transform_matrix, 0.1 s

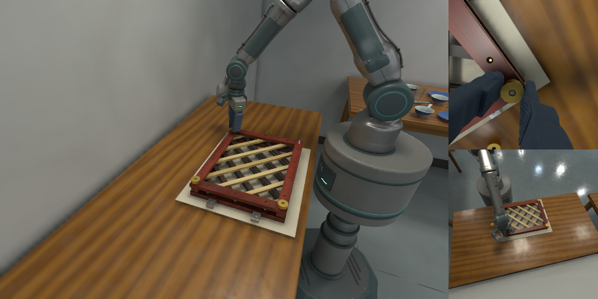R 513 -186 75, 3 -9 -100, 28 -95 10, 26. Base. Camera 585 742 576, -3 -83 -56, -100 3 2
matrix: 0.959 0.282 0.027 0.513 0.284 -0.955 -0.091 -0.186 0.000 0.095 -0.995 0.075; gripper: 0.026
base: 0.000 0.000 0.000

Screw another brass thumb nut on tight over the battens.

matrix: 0.984 0.178 0.015 0.511 0.179 -0.980 -0.093 -0.187 -0.002 0.094 -0.996 0.074; gripper: 0.017
